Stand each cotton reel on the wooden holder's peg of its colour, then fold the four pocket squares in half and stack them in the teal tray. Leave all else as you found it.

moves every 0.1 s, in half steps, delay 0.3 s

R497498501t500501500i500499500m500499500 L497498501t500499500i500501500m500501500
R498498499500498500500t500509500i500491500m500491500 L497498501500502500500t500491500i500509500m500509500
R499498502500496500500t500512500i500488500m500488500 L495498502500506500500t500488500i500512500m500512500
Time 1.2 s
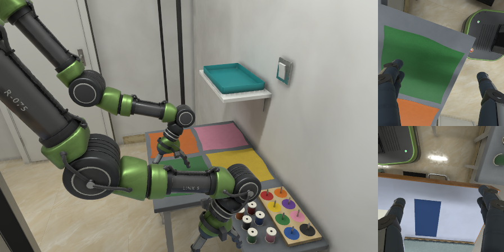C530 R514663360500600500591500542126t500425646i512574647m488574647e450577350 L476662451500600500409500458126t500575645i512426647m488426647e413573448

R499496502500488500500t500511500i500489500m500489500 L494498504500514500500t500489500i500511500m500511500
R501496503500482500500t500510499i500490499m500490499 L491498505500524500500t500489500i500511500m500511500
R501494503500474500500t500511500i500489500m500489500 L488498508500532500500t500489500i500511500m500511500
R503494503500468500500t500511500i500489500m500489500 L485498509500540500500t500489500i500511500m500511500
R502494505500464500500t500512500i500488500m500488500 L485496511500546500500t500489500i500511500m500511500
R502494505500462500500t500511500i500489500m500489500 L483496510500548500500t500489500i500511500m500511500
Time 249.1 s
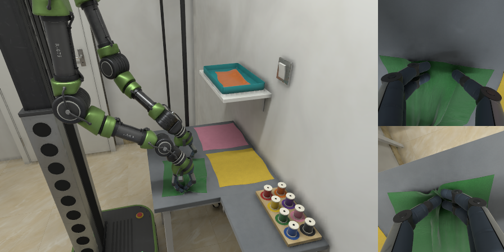C530 R489689451500600500400500498000t500492643i512508645m488508645e402583439 L488688501500600500599500512038t500528645i512473646m488473646e412580534

Lt500502502i500500501
Lt500503502i500499501m500499501
Lt500505502i500498501m500498501
Lt500504501i500499501m500499501
Lt500504501
L497502501t500502501
Lt500497500i500502500m500502500
Lt500493499i500505499m500505499
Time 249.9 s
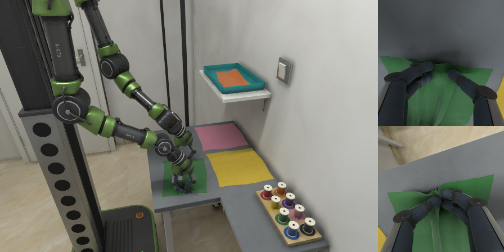C530 R489689451500600500400500498000t500492643i512508645m488508645e402583439 L488688501500600500599500512027t500522645i512478646m488478646e412580534

Lt500491497i500507498m500507498
Lt500493498
Lt500497499i500504499m500504499
Lt500501501i500500501m500501501
Lm500499501
Lt500503502
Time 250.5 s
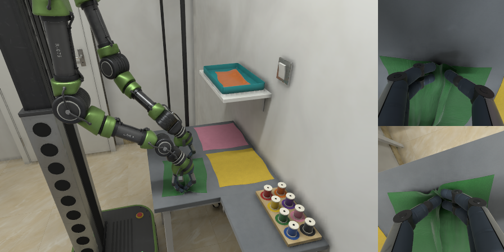C530 R489689451500600500400500498000t500492643i512508645m488508645e402583439 L488689501500600500599500512014t500514643i512483645m488483645e412580534

Li500499501
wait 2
Lt500500501i500500501
Lt500497500i500502500m500503500
Lt500495498i500504499m500504499
L496502500t500492497i500507498m500507498
Li500507498m500506498
hold
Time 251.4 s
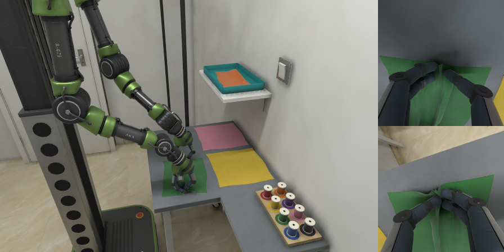C530 R489689451500600500400500498000t500492643i512508645m488508645e402583439 L488689501500600500599500512014t500515644i512483646m488483646e412580534

Lt500496499i500504499m500503500
Lm500503500
hold
Lt500498500i500503500m500503500
Lt500497500
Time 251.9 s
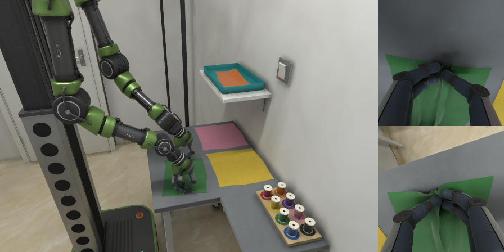C530 R489689451500600500400500498000t500492643i512508645m488508645e402583439 L488689501500600500599500512000t500507642i512491644m488490644e412580534

hold
L496500500t500496499i500503499m500503499
Li500504499m500504499
hold
hold
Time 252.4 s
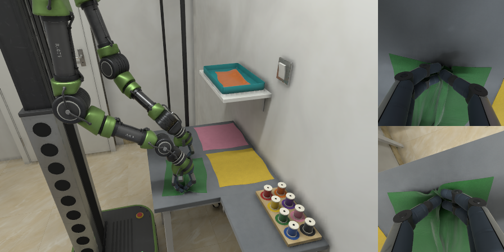C530 R489689451500600500400500498000t500492643i512508645m488508645e402583439 L488689501500600500599500512000t500506642i512492645m488492645e412580534

L497498501t500495499
R498498499 L497496501t500495498m500504498
R500492500 L496492500500498500500m500505498
R502486501 L496486498t500495498i500505498
R504478502500498500500 L494480498
R503474503t500505498 L494474498500496500500
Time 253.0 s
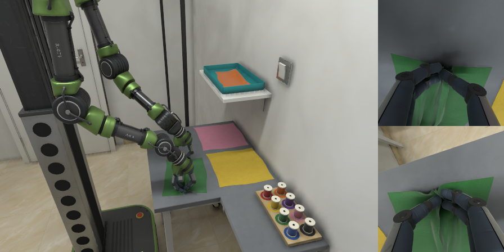C530 R489689451500600500400500498000t500492643i512508645m488508645e402583439 L487689501500600500599500513000t500505643i512493645m488492645e411580534

R504470502500496500500 L492472499
R503470503 L491470501500496500500
R504470502i500495498 L492470499500496500500
R504470502500498500500 L492468499
R504470502 L492472499500496500500
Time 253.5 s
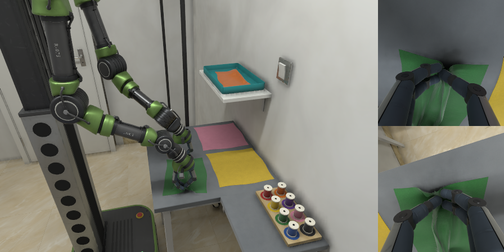C530 R490685451500600500400500497000t500493643i512508645m488508645e400583438 L487685501500600500599500515000t500505643i512493645m488492645e408581536

R504474502500498500500 L492474499
R504478502500498500500m500496498 L494478500
R502484501 L496484500500498500500
L497490501
hold
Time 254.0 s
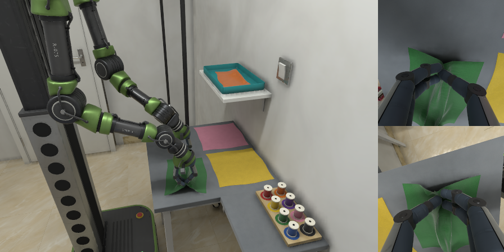C530 R491679451499600500400499495000t500493643i512508645m488508645e398583438 L485679501500600500599500517000t500505643i512493645m488492645e404582538

R499496502
hold
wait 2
R498494499 L497494501
R500488500 L497488501
R502476501500498500500 L497476501500498500500
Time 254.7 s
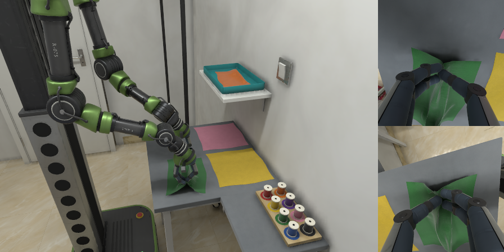C530 R491677451499600500400499495000t500493643i512508645m488508645e398583438 L485678501500600500598500518000t500505643i512493645m488492645e403582539

R503466503 L499464502498496499500
R505454504 L498454504500494500500
R505446504500498500500 L498446506500494500500
R507440505500496500500 L497442507500494500500
R506440507 L498440510500494500500
